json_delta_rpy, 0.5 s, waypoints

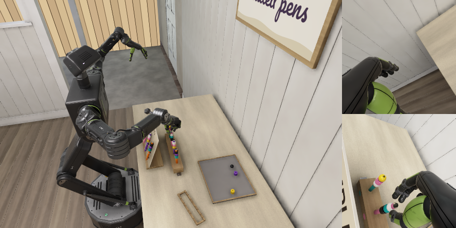R 456 -194 158, 0 0 -100, 70 71 0, 21, tips 15 29 124, 24 65 126, 7 65 126, -10 40 66, -22 39 60. L 339 431 348, 0 0 -100, -99 -10 0, 96, tips 15 12 123, 21 -106 124, 4 -106 125, -13 -107 122, -28 -104 102. Base. Camera 311 -1145 1035, 12 78 -62, 98 -19 -5

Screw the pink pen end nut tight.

{"right": {"position": {"x": 0.4, "y": 0.0, "z": -1.9}, "rotation": {"roll": 0.0, "pitch": 0.1, "yaw": -0.1}, "grip": 0.11, "thumb": {"thumb_x": 0.0, "thumb_y": 4.0, "thumb_z": 0.0}, "index": {"index_x": 0.0, "index_y": -7.0, "index_z": -1.0}, "middle": {"middle_x": 0.0, "middle_y": -6.0, "middle_z": -1.0}, "ring": {"ring_x": 0.0, "ring_y": -0.1, "ring_z": 0.0}, "little": {"little_x": 0.2, "little_y": 0.0, "little_z": 0.0}}, "left": {"position": {"x": -0.3, "y": 0.3, "z": -0.1}, "thumb": {"thumb_x": 0.0, "thumb_y": -0.1, "thumb_z": 0.0}}, "base": {"forward": 0.0, "left": -0.1, "turn_left": 0.0}}
